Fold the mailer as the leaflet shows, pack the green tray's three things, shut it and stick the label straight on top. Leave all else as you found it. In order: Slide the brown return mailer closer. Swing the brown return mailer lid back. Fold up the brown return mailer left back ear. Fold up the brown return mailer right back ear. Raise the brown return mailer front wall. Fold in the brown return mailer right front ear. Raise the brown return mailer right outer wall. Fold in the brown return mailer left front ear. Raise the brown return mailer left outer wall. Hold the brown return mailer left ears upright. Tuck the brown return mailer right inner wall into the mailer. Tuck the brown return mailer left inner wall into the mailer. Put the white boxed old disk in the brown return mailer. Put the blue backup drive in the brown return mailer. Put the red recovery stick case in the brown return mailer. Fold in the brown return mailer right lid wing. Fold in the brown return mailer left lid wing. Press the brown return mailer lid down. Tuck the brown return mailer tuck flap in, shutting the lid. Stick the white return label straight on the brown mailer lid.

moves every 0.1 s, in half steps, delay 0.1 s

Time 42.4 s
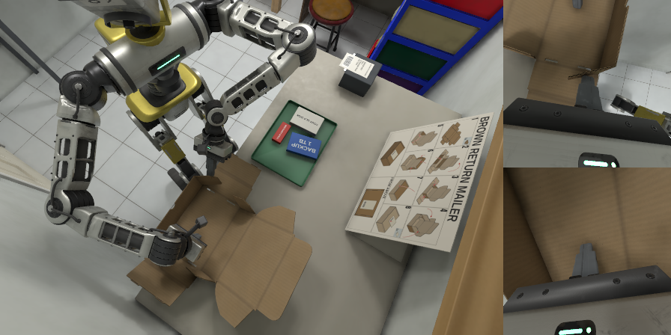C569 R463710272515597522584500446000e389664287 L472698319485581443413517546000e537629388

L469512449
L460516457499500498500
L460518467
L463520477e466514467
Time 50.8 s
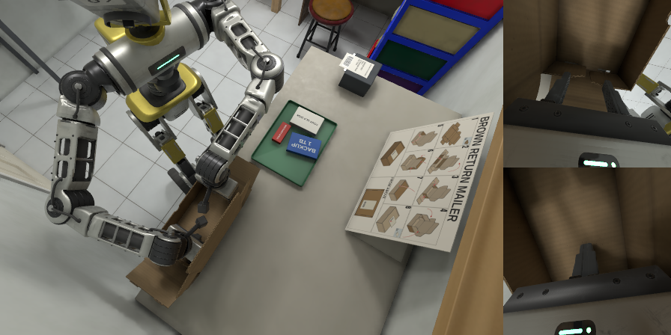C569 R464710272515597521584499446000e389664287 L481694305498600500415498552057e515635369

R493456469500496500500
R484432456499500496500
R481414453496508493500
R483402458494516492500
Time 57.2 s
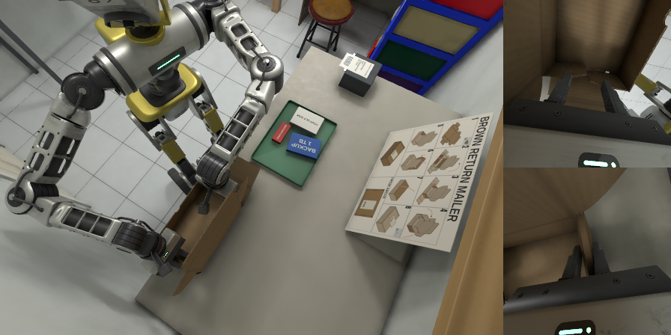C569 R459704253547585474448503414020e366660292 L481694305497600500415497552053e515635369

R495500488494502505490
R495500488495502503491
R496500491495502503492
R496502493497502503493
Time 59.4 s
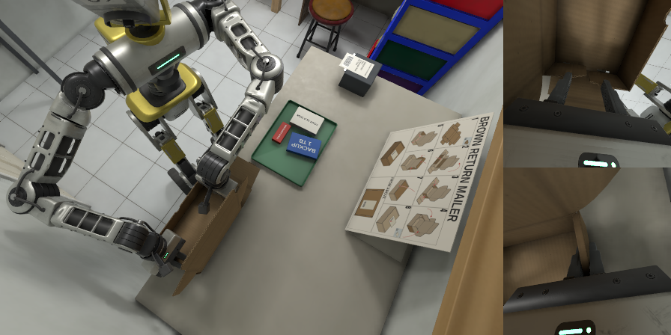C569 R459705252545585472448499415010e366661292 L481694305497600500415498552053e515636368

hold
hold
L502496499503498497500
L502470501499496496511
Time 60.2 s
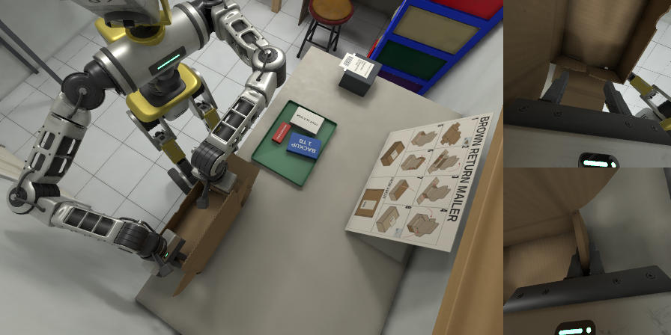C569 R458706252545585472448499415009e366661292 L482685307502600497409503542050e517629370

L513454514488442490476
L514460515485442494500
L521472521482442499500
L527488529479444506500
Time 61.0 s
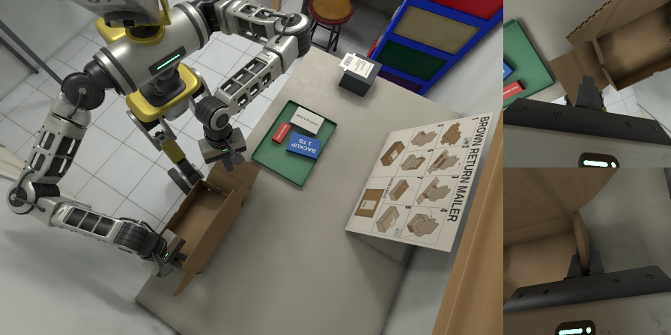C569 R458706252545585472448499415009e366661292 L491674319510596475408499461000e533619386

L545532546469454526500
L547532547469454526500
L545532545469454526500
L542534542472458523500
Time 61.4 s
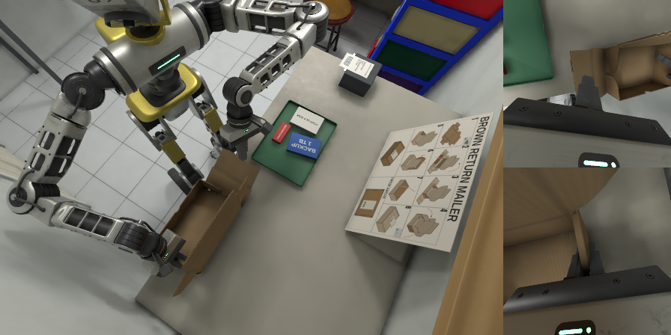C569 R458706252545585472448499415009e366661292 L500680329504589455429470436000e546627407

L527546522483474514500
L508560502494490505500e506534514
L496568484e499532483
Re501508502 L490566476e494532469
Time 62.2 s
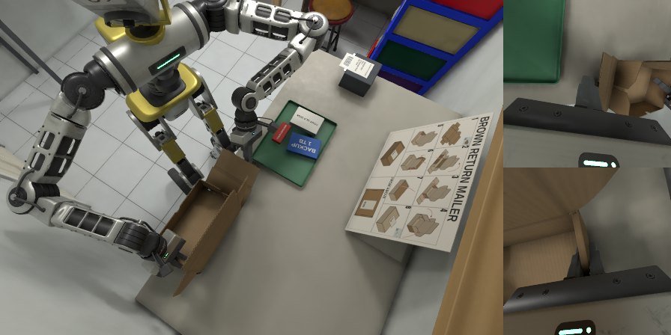C569 R458706252545585472448499415009e366661292 L502697330505583445447456428000e549640411

L485460466538494478500
L484464464538492478500
L480468461537492480500
L479470458533494480500
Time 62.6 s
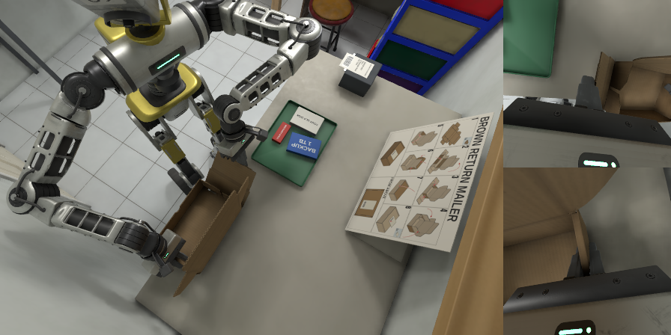C569 R458706252545585472448499415009e366661292 L499688324520592467446482418000e539629392

L476468455520496487500
L476468455509498496510
L479474458502500501500
L476486460499502502513
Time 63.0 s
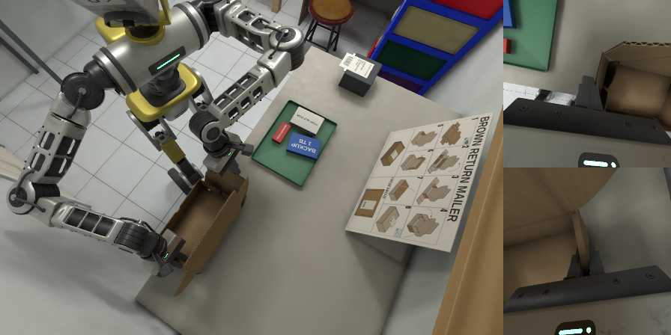C569 R458706252544585472447499415010e366661292 L495681317530594483449501414007e527624379

L473496457
R505538506499500502504 L471500456498502501516
L482500463499500498500
L487504465497500497516
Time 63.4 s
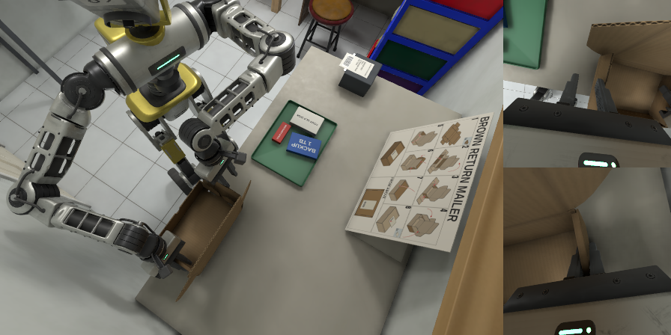C569 R458706251544585472447499415009e366661292 L490678309529594482448500415031e520623374

L488518463495500494500
L488532463496500493513
L489546466496500493500
L491552466494500492506
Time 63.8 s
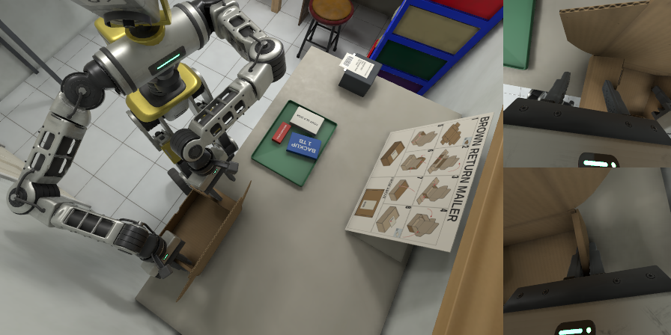C569 R458706251544585472447499415009e366661292 L487681303533592480448500415060e514625369

L496554472495500490500
L500550477495500488500
L505550485495498490500
L507552492495498490495
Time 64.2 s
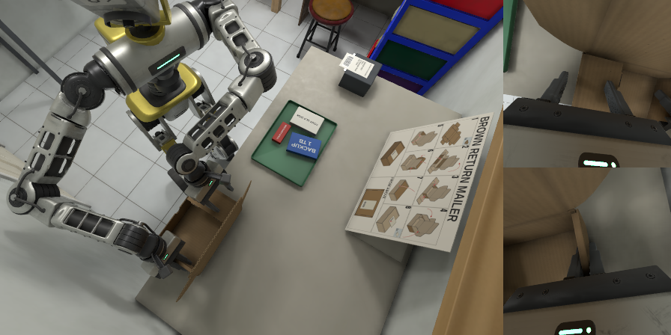C569 R458706251544585472447499415009e367661292 L485690298539589476448500415066e509630366

L509548498496500493500
L512542503496500493489
L511536505
L510532509501500498485
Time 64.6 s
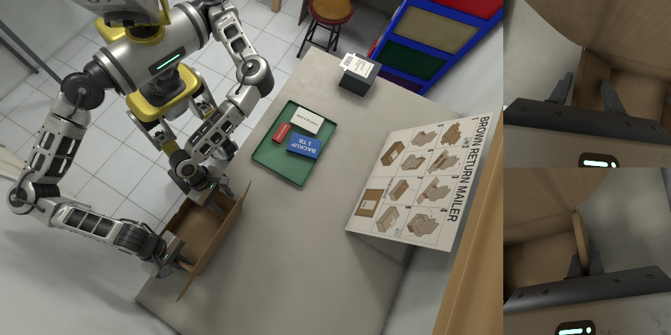C569 R458706251544585472447499415009e367661292 L486699298545585472448499415050e508634365

L510526509
L508520509502500501486e507496504
L507514506e507498504
R501536502 L511514512504498499490e509504505
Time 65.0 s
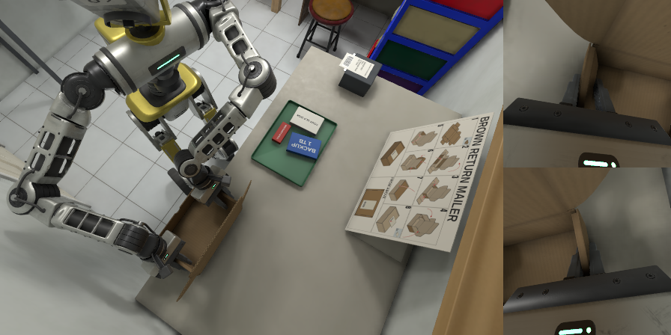C569 R458706251544585472447499415009e367661292 L487704299545584471447498415024e509635365

L513514512506498500489e509504505
L513514514507498498490e502498501
L513516514507498496490e502504501
L513514512509498496490e500502500
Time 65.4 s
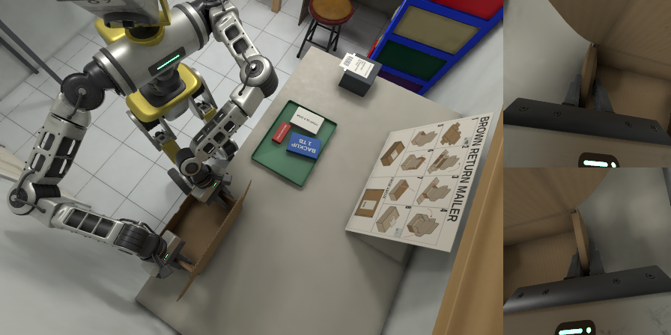C569 R458706252544585472447500415009e367661292 L488704299544584469447496415021e510634366

R500536500 L512512510e500504500
L512508510e501498502
L512504510e500500500
L512502510
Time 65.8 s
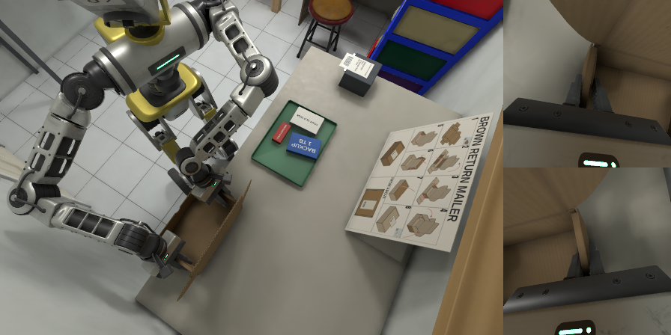C569 R458706252544585472448500415009e367661292 L488704300544584469447497415019e511634366

L510502507507498498491
L511504505505498497492
L508504502505500497494
L508504502505500497495
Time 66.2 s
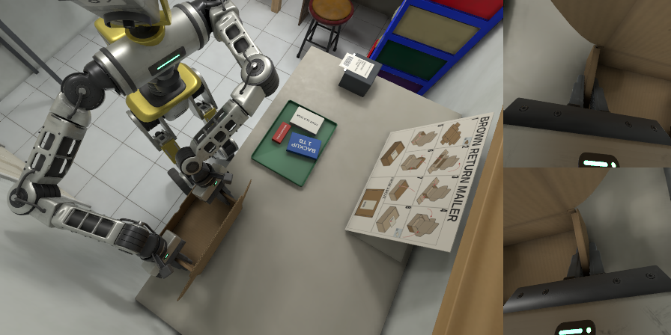C569 R458706252544585472448500415009e367661292 L488703301544585471448498415011e511634366

L508504502505498497495
L508504502502498499495
L508504502502500499495
hold
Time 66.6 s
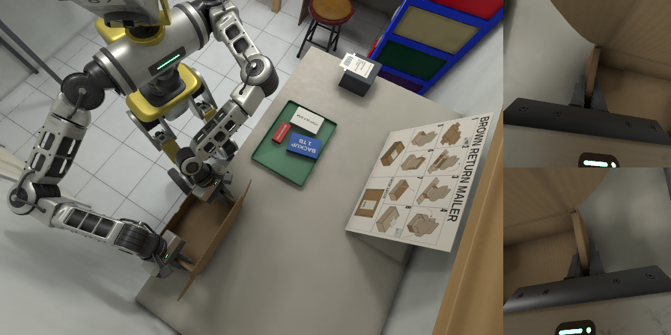C569 R458706252544585472448500415009e367661292 L488703301545585471448499415009e511634366

hold
L506512500500500500504
L506522500
L506530500
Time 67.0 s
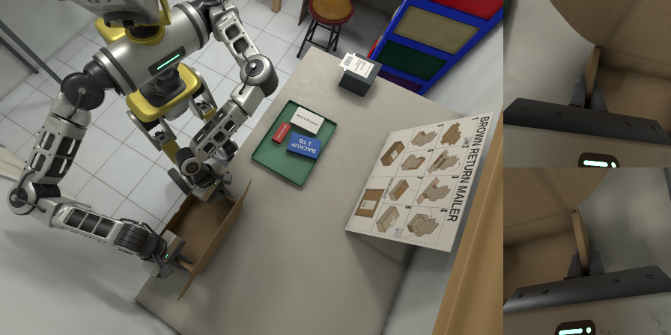C569 R458706252544585472448500415009e367661292 L488703301545585472448500415009e510634366

L506536502502500501504
L506540502502500501504
L506540502
L506538500
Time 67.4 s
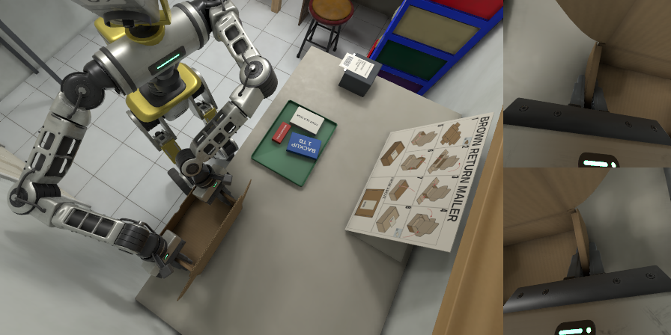C569 R458706252544585472448499415009e367661292 L488706301545585472448499415010e510636366

L508538500
L508536500
hold
hold
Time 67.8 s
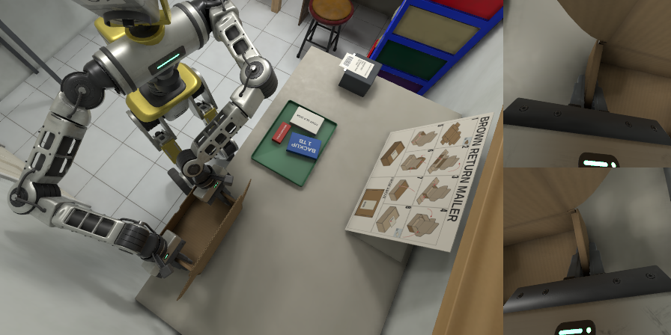C569 R458706252544585472448499415009e367661292 L488706301544586473448499415010e510636366

R504510501501502498490 L516510496499502496490
R513490506501508498500 L529490494499506496500
R534486518501520498500 L571484492499520496500
R552486536500530500500 L604486495499530498500
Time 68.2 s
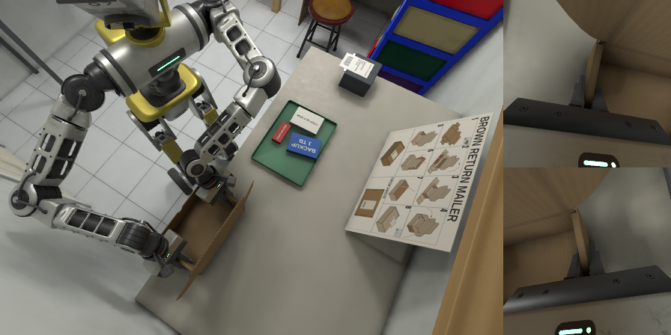C569 R460705252543585470444500417009e367661292 L492705300543585471444500417009e512635367

R562496545499536502500e567522486 L620496496498536499500
R564500546500536500500e578526490 L619500491498536499500
R559500547500534500500e581528495 L609500490501534498500
R554502545500530500500 L596500491501530498500
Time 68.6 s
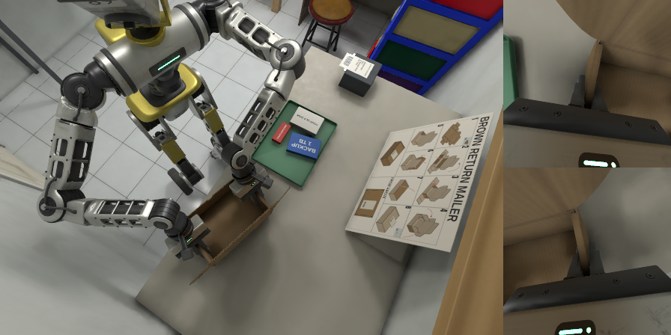C569 R473704261534585460423500436009e381667289 L517704299534585460424500436009e529633379

R537510530500520500500 L564510494500518500500
R516516515500508500517 L530518496500508500517
R501514504 L507514498
hold
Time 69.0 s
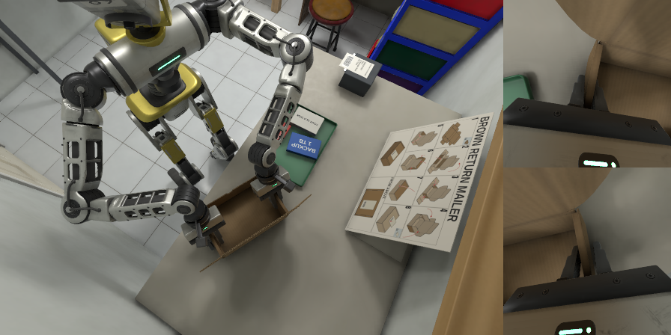C569 R479706267528585455416500446026e393671289 L528706298528585455415500447025e535634386

hold
L500506500
hold
hold
R501504498
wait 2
R496474505 L496470507
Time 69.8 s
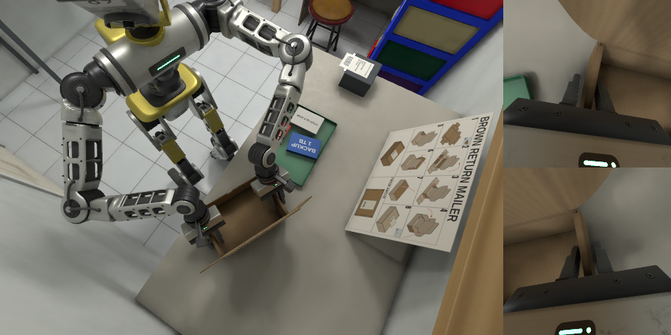C569 R479706267528585456416500446026e393671290 L528706298528585456416500446026e535635386

R492440512 L491434518498498499500e509454519
R486408519498496499500 L490404535500492500500e510432530
R484398520497488503518 L494406557504486499540
R486408513495470509500 L510436586508476500540
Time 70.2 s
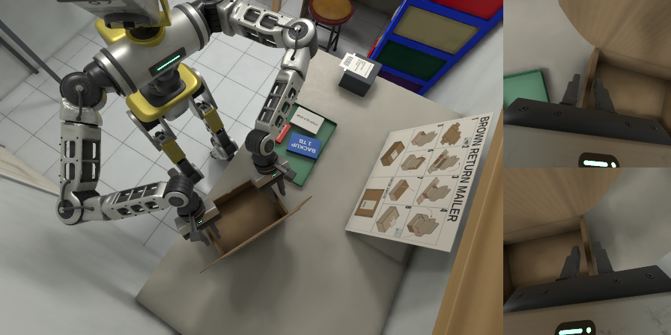C569 R477692270529585456417499444026e393667288 L527691303530585457418500443026e537626389

R489424503494454515500 L527474612510468503540
R490436497493444517500 L542502625510472503538
R490442497491442518500 L549512625508478502500
R490446497491442518500 L549518623508482502500e532498597
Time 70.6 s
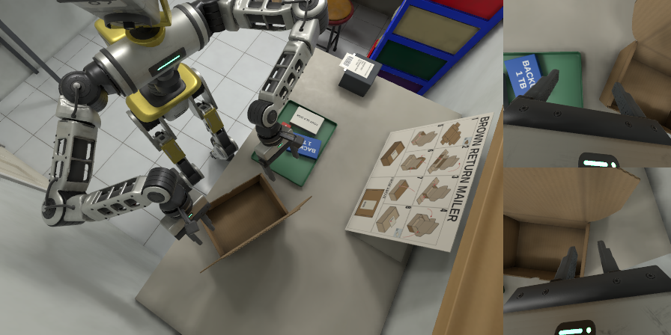C569 R475676270534586462441488420044e391658285 L533686326536588468430503429097e543619404

R490446497491442516500 L549518623508482502500e526498603
R491446495491442516500 L549518623506482500500
R492446491491442518500 L549518623506482500500
R497450480491442518500 L549518623506484502500
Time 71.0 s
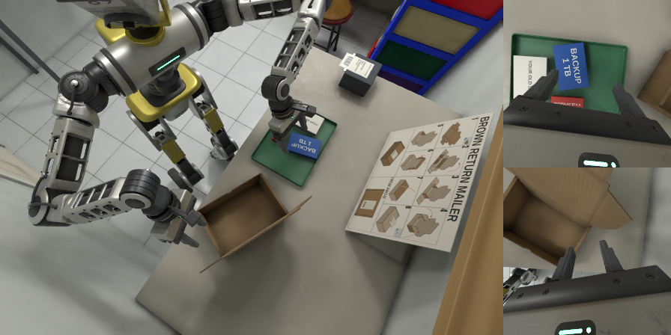C569 R472664270537588472482477404044e389651284 L543689352539589476439505421097e549619426

R505456468491442518500 L549516619508484502500
R514464452491442518500 L540514604506484502500e488526599
R521468437491442516500 L532512582506488502500e485520581
R522476433492448514500 L519508549
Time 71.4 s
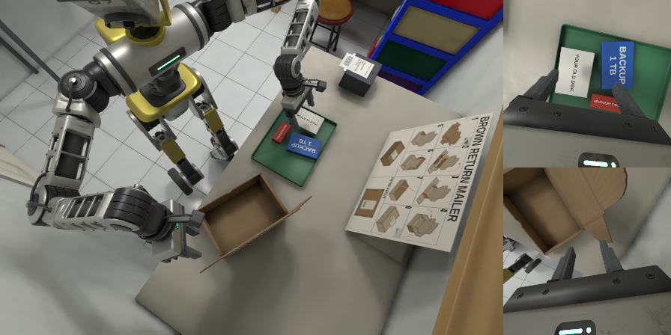C569 R474655262535592481526471408044e394645283 L553692375540590484449507414097e549625450

R519480441492458512500 L508502517502498499500
R513490464493476508500
hold
R501500498498498499500
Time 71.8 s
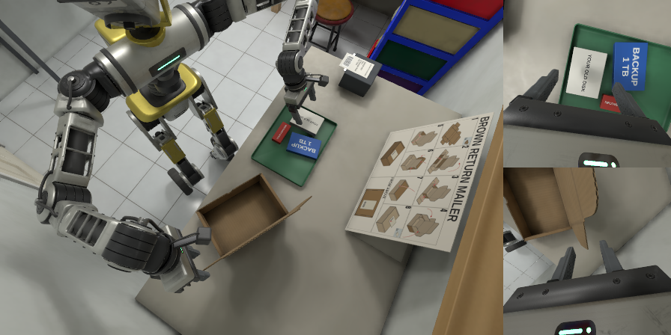C569 R478651252532594486550471418044e403638283 L554693379540591486450509414097e547627456

hold
hold
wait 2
L499500502
R499500502 L501500504
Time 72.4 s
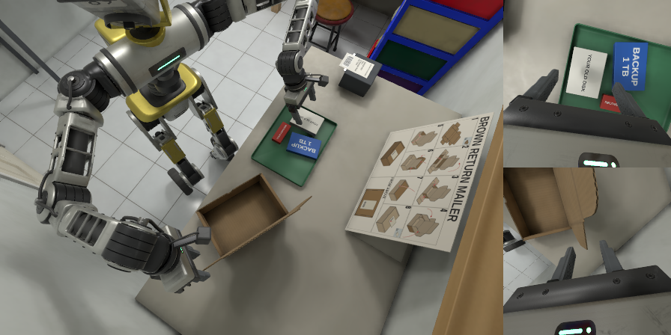C569 R478651252533593486550470419044e403638283 L554693379540591486450509414097e547627456

hold
hold
hold
L507524496499498502500
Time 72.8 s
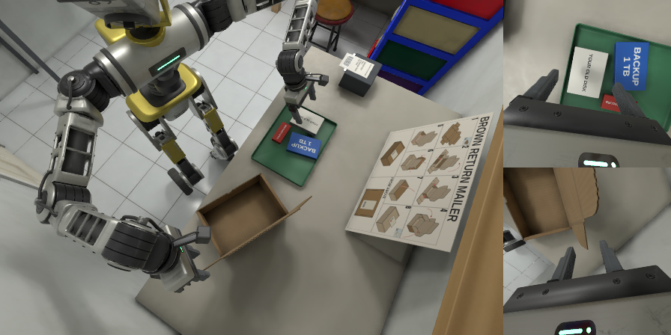C569 R477651252533593486550470419044e403638283 L554693380540591486450509414097e547627456

L517548492
L517554492e508522486
L510546495499500502496e507526492
L504538499e504518495
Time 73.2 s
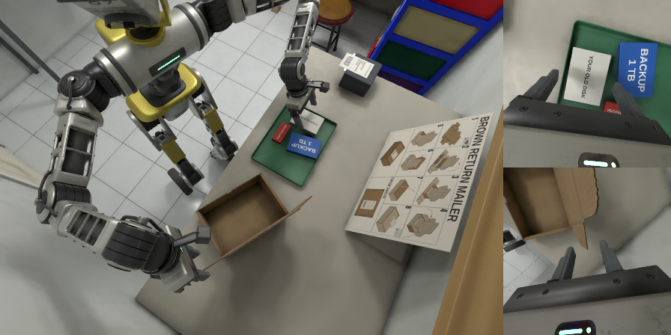C569 R478651252533593486550470419044e403638283 L557700379539591486451508413097e548630454

L502532501500500500495
L500518500
R500498500
L500500500
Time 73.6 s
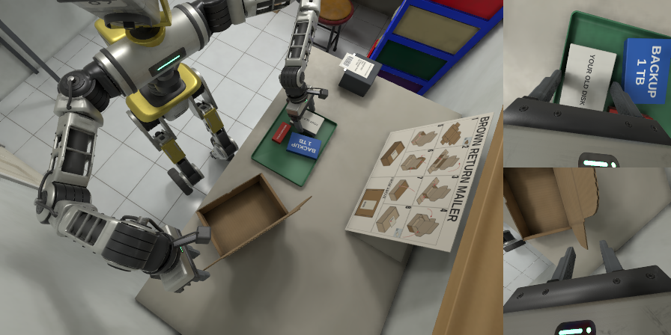C569 R477651252533593486550470419044e403638283 L557707379539591486451508413088e549633453

L500500500500500500496
hold
L500500500500500500496
hold
